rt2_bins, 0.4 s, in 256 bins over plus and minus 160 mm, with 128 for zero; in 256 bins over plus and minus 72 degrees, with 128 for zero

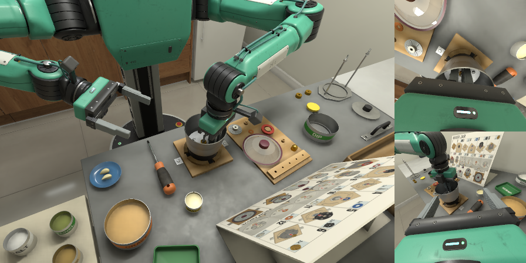R 510 -167 182, 63 73 -26, 76 -65 0, 110. L 580 24 62, 0 0 -100, 43 -90 0, 8. Base. Camera 906 -230 550, -58 35 -74, 46 89 6

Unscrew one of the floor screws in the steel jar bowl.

0 128 128 128 128 128 128 0 128 128 128 128 128 140 255 128 128 128
